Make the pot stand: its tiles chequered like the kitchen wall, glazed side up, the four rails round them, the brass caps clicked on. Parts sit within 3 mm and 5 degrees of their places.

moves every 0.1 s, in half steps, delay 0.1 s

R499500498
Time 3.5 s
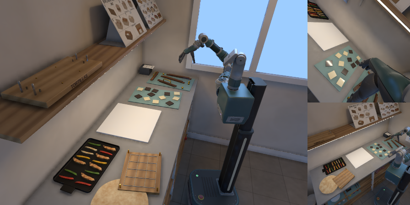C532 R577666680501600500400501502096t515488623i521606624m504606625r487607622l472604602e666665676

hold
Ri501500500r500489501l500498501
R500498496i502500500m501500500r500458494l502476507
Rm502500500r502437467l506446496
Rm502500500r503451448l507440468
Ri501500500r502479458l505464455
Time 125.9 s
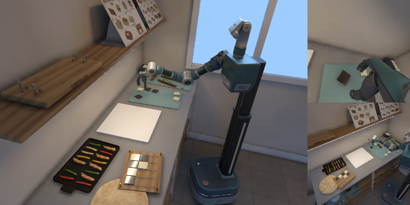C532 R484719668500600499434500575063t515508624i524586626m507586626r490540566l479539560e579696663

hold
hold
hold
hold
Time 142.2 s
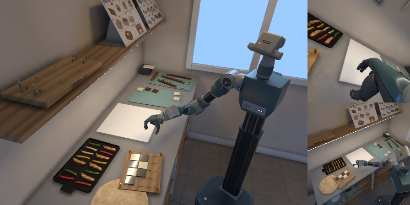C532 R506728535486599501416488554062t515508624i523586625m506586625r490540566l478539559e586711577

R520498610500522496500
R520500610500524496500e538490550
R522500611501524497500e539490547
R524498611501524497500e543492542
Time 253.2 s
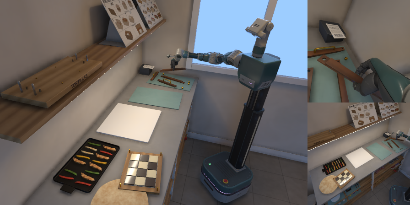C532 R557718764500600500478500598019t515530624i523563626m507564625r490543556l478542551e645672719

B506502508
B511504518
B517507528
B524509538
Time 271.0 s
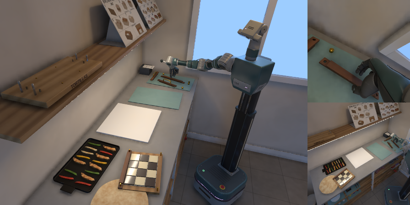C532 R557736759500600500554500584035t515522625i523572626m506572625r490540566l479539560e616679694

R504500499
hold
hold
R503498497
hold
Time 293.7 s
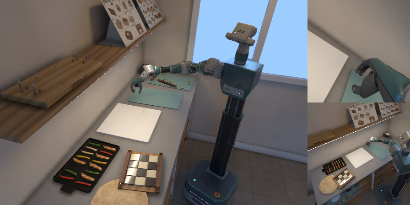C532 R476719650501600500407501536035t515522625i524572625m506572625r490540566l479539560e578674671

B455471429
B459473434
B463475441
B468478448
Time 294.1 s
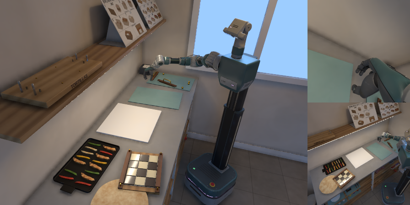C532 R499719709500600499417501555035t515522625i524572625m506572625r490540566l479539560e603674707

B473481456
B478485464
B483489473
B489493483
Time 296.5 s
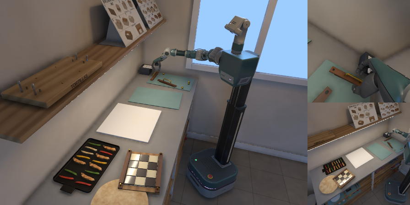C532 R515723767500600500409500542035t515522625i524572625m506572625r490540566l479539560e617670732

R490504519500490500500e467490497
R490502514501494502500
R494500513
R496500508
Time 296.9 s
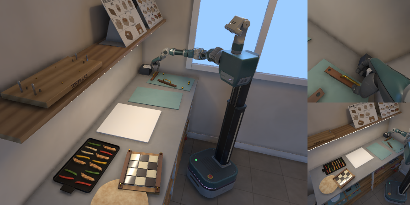C532 R512724771500600500406500533035t515522625i524572625m506572625r490540566l479539560e611668732

R499500503
R500498500
R502498499
hold
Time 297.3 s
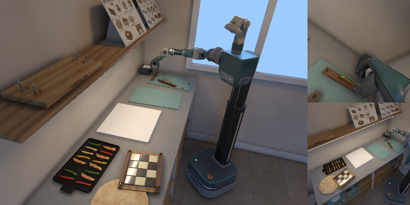C532 R511724773500600500406500533035t515522625i524572625m506572625r490540566l479539560e609667731

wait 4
R504496494
hold
hold
hold
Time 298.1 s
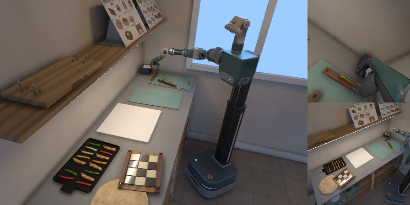C532 R511724773500600500406500533035t515522625i524572625m506572625r490540566l479539560e610667731

R502510495
R502522495
R502536495
R504548492
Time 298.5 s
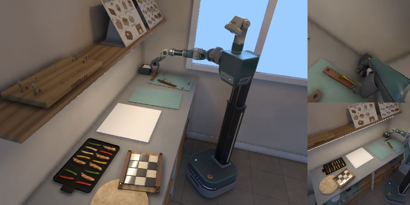C532 R511726773500600500406500533035t515522625i524572625m506572625r490540566l479539560e609668731

R504552492
R504548492
R504538494
R504528494
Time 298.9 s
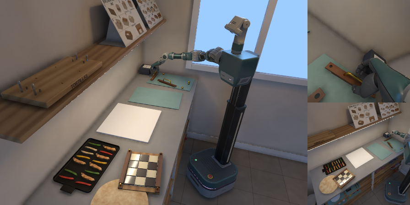C532 R511737772500600500406500533035t515522625i524572625m506572625r490540566l479539560e608672729

R503518497
R503510497
R503504497
hold
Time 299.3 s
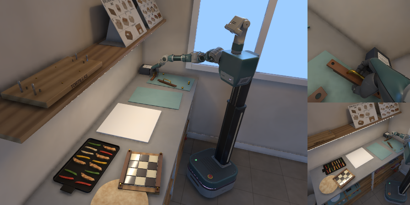C532 R511742772500600500406500533035t515522625i524572625m506572625r490540566l479539560e606675728

hold
R505500496t500506500i500497501m500495500
R505498496
Rt500505500i500496500m500495500
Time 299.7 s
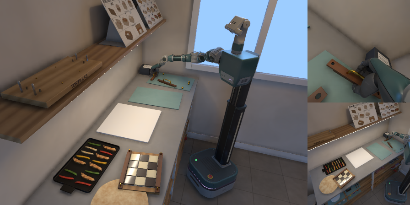C532 R511742772500600500406500533030t515525625i524570626m506569625r490540565l479539560e606675727

Rt500505500i500494500m500495500
Rt500500499i500494500m500495500
Rt500499500i500494500m500495500
Rm500500499
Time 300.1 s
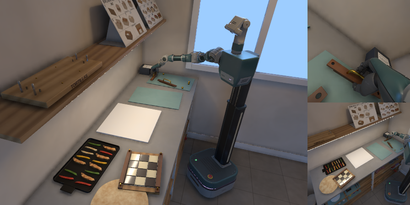C532 R511742772500600500406500533022t515528625i524565626m506565626r490540566l479539560e606675728

Rt501510498i499496499m500496498l500500499
Rt502520495i499494498m500493497r500500497l500500497
Rt502525492i498490496m500490496
Rm499490496r500500497l501500497
R503494497t502524492i498489496m499489496r500500497l501501497
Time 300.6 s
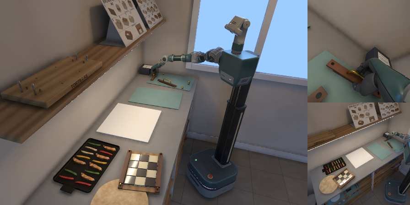C532 R511742772500600500406500533019t515529624i524563626m507563625r490540563l479539557e606675728

R503484497e496486506
R503472497r500500497l500500498e499482509
R503454497r500501497l500500498
R503440497500496500500
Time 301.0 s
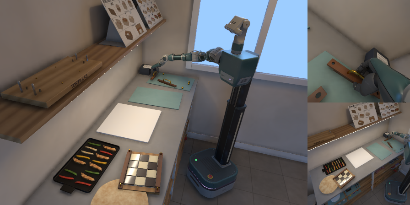C532 R511740772500600500406500533019t515529624i523563625m506563625r490540560l479540555e607672729

R502432493500484500500
R500434487500474500500r499501498l500501499
R495444476500468500500
R491456463500466500500
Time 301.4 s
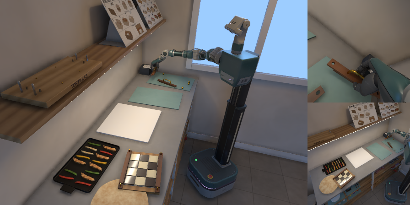C532 R511727771500600500403500523019t515529624i523563625m506563625r490541558l479540553e609668731

R488470451500468500500r500501499l500501499
R486480445500472500500
R487486447500482500500
R486488452500492500500
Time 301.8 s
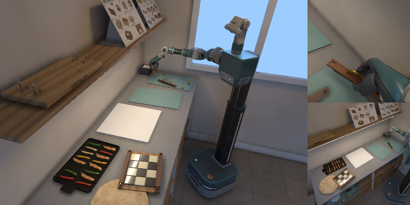C532 R509721764500600500400500503019t515529624i523563625m506563625r490542556l478541551e608668731

R493490464
R498492477
R500496489
hold
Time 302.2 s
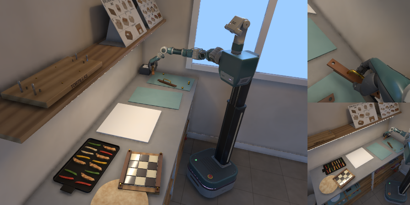C532 R506718755500600500400500497019t515529624i523563625m506563625r490542556l478542551e608668731

hold
R504498499500498500500
hold
hold
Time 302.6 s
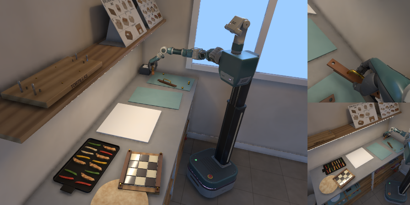C532 R506719755500600500400500497019t515529624i523563625m506563625r490542556l478542551e608668731

hold
R503496497 B503502505
B508506513
B514511523
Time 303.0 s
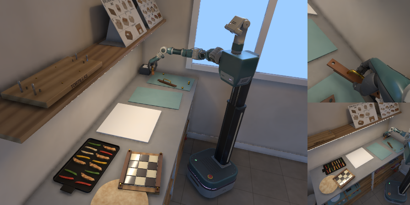C532 R505719754500600500400500496019t515529624i523563625m506563625r490542556l478542551e608668730

B519515533
R499498492 B524520542
B528524549
B532527556
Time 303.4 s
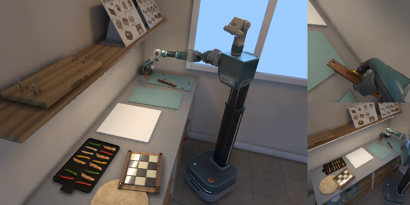C532 R487719726500600500401500485019t515529624i523563625m506563625r490542556l478542551e594668716

B535530563
B538533569
B541536574
B543538578
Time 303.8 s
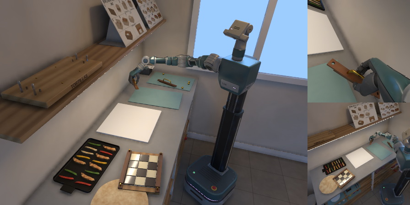C532 R464719671500600500406500466019t515529624i523563625m506563625r490542556l478542551e571668685

B545540581
B545540582
B546540582
B545540582
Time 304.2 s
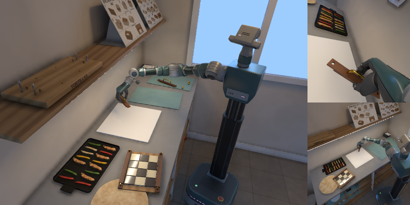C532 R449719598500600500417500444019t515529624i523563625m506563625r490542556l478542551e551668638

B544540581
B543538578
B541536574
B538533569
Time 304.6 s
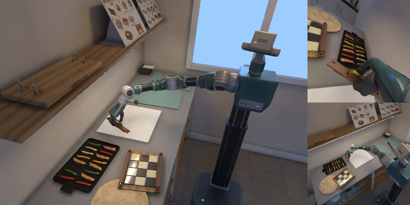C532 R451718533500600500430500428019t515529624i523563625m506563625r490542556l478542551e542668587

B535530563
B532527556
B528523548
B523519541
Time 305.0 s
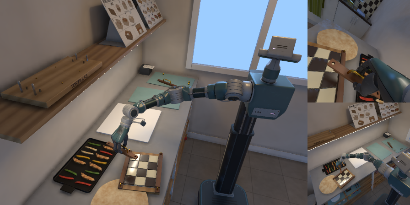C532 R465719476500600500445500416019t515529624i523563625m506563625r490542556l478542551e543668546

B518515532
B513510523
B508506513
hold
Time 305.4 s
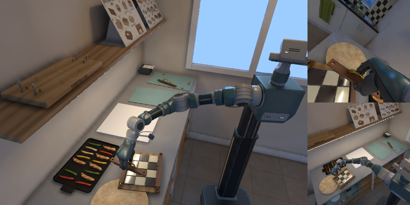C532 R477719447500600501454500411019t515529624i523563625m506563625r490542556l478542551e548668524

hold
hold
hold
hold
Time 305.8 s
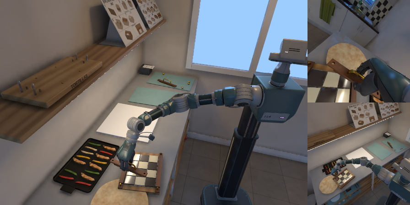C532 R477719445500600500455500411019t515529624i523563625m506563625r490542556l478542551e548668523

hold
hold
hold
R511502496
R519508487
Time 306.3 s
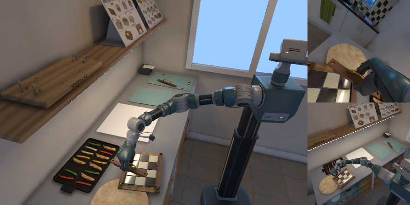C532 R477718445500600500455500411019t515529624i523563625m506563625r490542556l478542551e548668523

R523512481501494502500
R526514478501486502500
R530516476501478502500
R530518476501472504500
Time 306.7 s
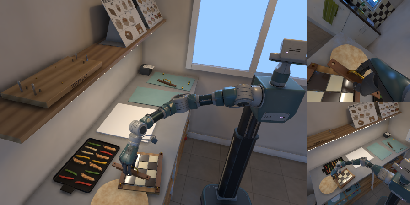C532 R481721441499600501459500409019t515529624i523563625m506563625r490542556l478542551e548669522

R528516479500472504500
R525514480500474504500
R523512483501478502500
R520510486501480502500
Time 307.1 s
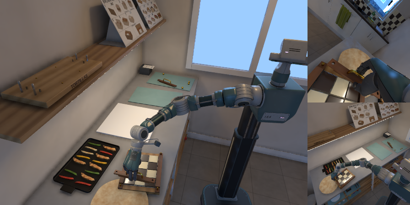C532 R486726436496600501478500402019t515529624i523563625m506563625r490542556l478542551e548670519

R519510489501486502500
R517508489501490502500
R515506490
R514504493
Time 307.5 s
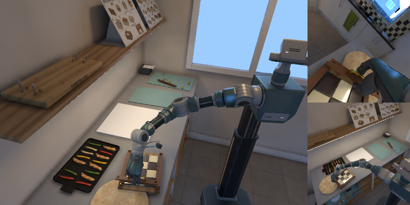C532 R490728433495600501489501401019t515529624i523563625m506563625r490542556l478542551e548671517

R511502496e499498496
R507500497e498496494
R506500500e500500496
Re500502496
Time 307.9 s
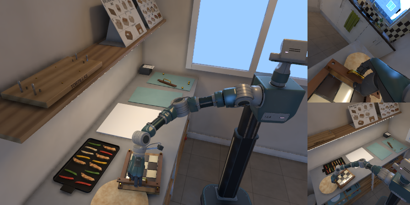C532 R491729431495600501490501401019t515529624i523563625m506563625r490542556l478542551e548671516

hold
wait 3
R501496504
hold
hold
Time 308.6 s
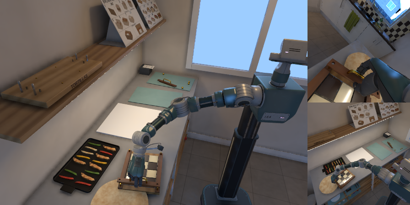C532 R491729431495600501490501401019t515529624i523563625m506563625r490542556l478542551e548671516

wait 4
R509502501499500503500
R513508501500500506500
R511512502
R505510502
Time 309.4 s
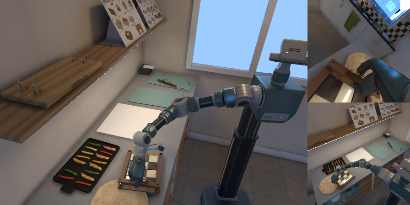C532 R492731431493600501490500401019t515529624i523563625m506563625r490542556l478542551e548671517

R503508501
R503506501499500503500
R505504502
R506502504i499490497m499488495r500501500
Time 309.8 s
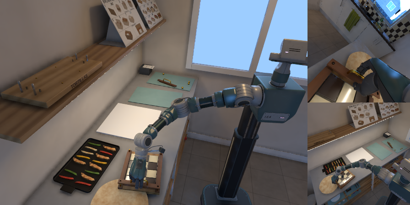C532 R492733431492600501490500401019t515529624i523563625m506563625r490542556l478542551e549672517

R503500503
R501500502
R504500500501502502500
R506500500
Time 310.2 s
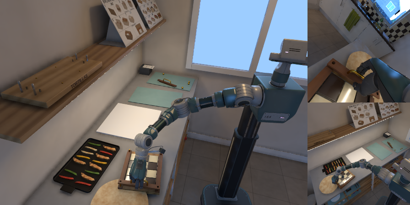C532 R492734431491600501490500401019t515529624i524563625m505563625r490543556l478542551e549673517

R505500502500500500500
R503500503500498500500
hold
hold
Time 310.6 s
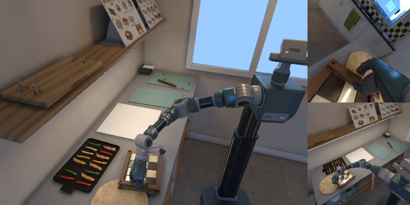C532 R492734431491600501489500401019t515529624i524563625m505563625r490543556l478542551e549673517

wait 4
R503500501
R503502501499498498500
R503502503499498496500
R503502503499500496500
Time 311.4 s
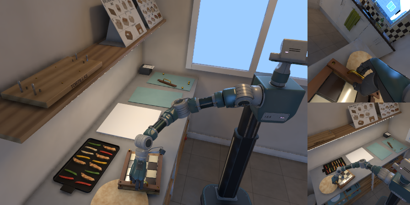C532 R492735431491600501490500400019t515529624i524563625m505563625r490543556l478542551e549673517

R503502501
R502502499499500498500
R502502499
R503504501501500502500
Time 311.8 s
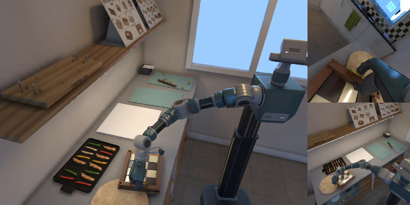C532 R492736431493600501490500400019t515529624i524563625m505563625r490543556l478542551e549674516

R505504502500500500500
R505504502499500496500
R503502501499500496500
R503500501499500498500
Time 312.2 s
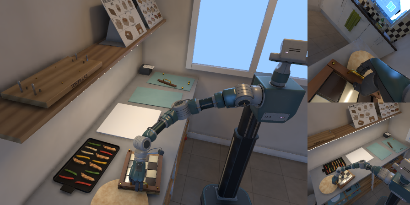C532 R492737431495600500491500400019t515529624i524563625m505563625r490543556l478542551e549675515

R503498501499500498500
hold
hold
R503496501499500498500
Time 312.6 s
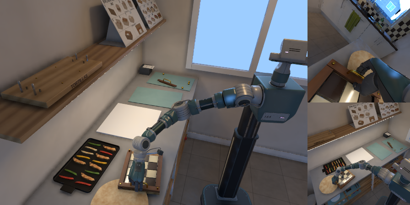C532 R492738431496600500491500400019t515529624i524563625m505563625r490543556l478542551e549675514

R502496499499500496500
hold
hold
R503498501499500498500t502524492m500490496
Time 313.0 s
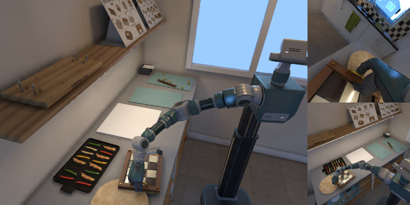C532 R492738431498600500491500400019t515529624i524563625m505563625r490543556l478542551e549675513

R500498500500500496500
R503498501
R506496500
hold
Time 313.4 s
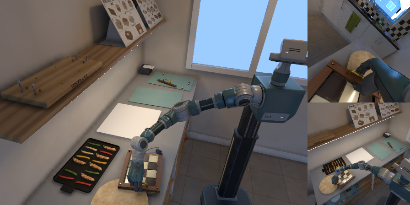C532 R492738431500600500491500400019t515529624i524563625m506563625r490543556l478542551e549675512

R503496501
hold
hold
R503500501t501518494i499492498m500492497
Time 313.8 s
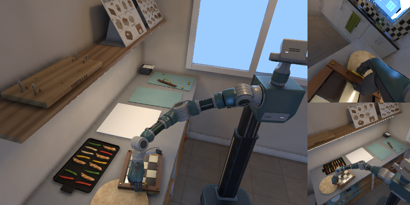C532 R492738431500600500491500400019t515529624i524563625m506563625r490543556l478542551e549675512

Rt500506498i500497499m500497499
Rt500499500i500501500m500501500
Rt500499500i500502500
R505500502t500499500i500502500m500502500
Rt500499500i500503500m500503500
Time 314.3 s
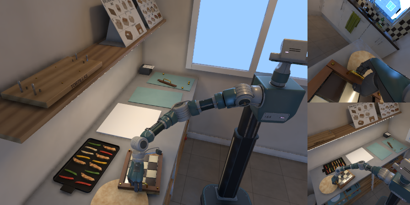C532 R492738431500600500491500400022t515526625i524564626m506564625r490543556l478542551e549675512

Rt500496500i500506500m500506500r500499501l500499501
R503500503t501494500i500506500m500506500r500498504l500499504
Rt501494500l500499503
Rr500499507l501499505
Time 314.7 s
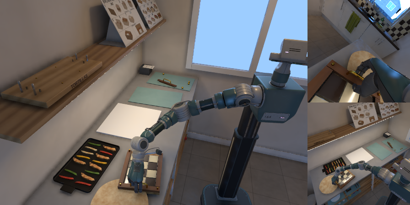C532 R492738431500600500491500400031t515524624i524570625m506569625r490542558l478541553e549676512

R503498503t500496500i500501500m501501500l501499504
R503488503r500500504l501499504
R503474503m500501500r500500502l500500502
R503454503t500501500
